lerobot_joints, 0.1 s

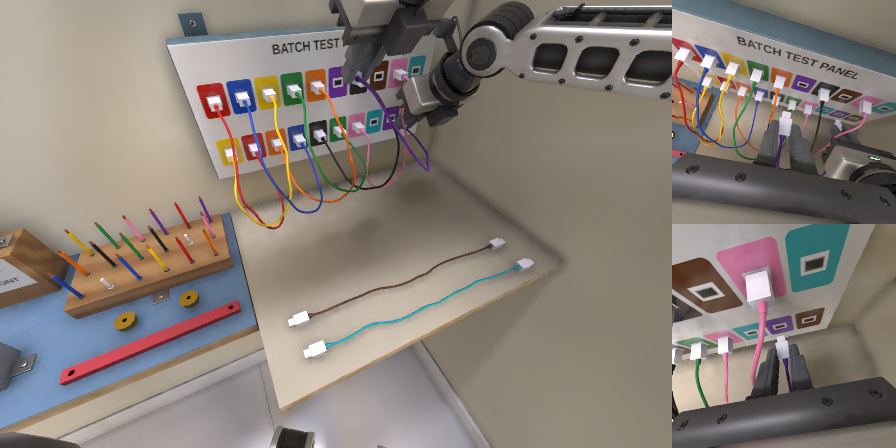R joints 105 25 -105 77 90 -46 24, 634 -44 170, 56 36 -75, 55 -84 0, 15. L joints 133 3 -113 80 -81 91 -78, 512 44 290, 50 36 -79, 59 -81 0, 15. Torso joints 371. Base. Head 9 46. Camera 120 12 396, 69 11 -71, 15 -99 0
{"right_j1.pos": 105.4, "right_j2.pos": 24.6, "right_j3.pos": -104.6, "right_j4.pos": 77.3, "right_j5.pos": 89.8, "right_j6.pos": -46.2, "right_j7.pos": 24.0, "right_grip.pos": 13, "left_j1.pos": 133.3, "left_j2.pos": 3.5, "left_j3.pos": -112.6, "left_j4.pos": 79.6, "left_j5.pos": -81.0, "left_j6.pos": 91.2, "left_j7.pos": -77.6, "left_grip.pos": 13, "t1.pos": 371.2, "forward.pos": 0.0, "left.pos": 0.0, "turn_left.pos": 0.0, "pan.pos": 8.8, "tilt.pos": 45.6}

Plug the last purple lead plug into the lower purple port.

{"right_j1.pos": 105.2, "right_j2.pos": 24.1, "right_j3.pos": -104.4, "right_j4.pos": 76.4, "right_j5.pos": 90.1, "right_j6.pos": -46.3, "right_j7.pos": 23.5, "right_grip.pos": 0, "left_j1.pos": 133.3, "left_j2.pos": 3.5, "left_j3.pos": -112.6, "left_j4.pos": 79.7, "left_j5.pos": -81.0, "left_j6.pos": 91.2, "left_j7.pos": -77.6, "left_grip.pos": 0, "t1.pos": 371.2, "forward.pos": 0.1, "left.pos": 0.1, "turn_left.pos": 0.0, "pan.pos": 8.6, "tilt.pos": 45.5}
